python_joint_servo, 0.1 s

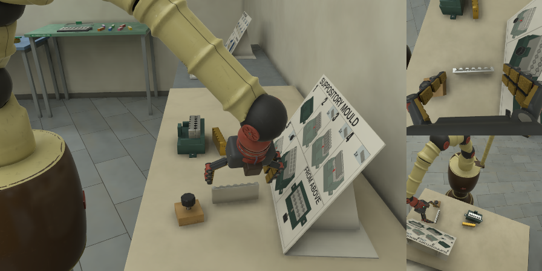R joints 38 30 33 70 33 68 43, 580 -257 958, 10 56 -82, 98 -18 0, 132. Torso joints 259. Base. Camera 280 -896 1426, 28 85 -45, 94 -33 -2
arm.servo_j([0.671, 0.530, 0.583, 1.220, 0.577, 1.185, 0.758])
arm.gripper.move(0.132)
torso.move(0.259)
base.move(0.000, 0.000, 0.000)

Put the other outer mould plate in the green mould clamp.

arm.servo_j([0.666, 0.541, 0.600, 1.226, 0.589, 1.153, 0.744])
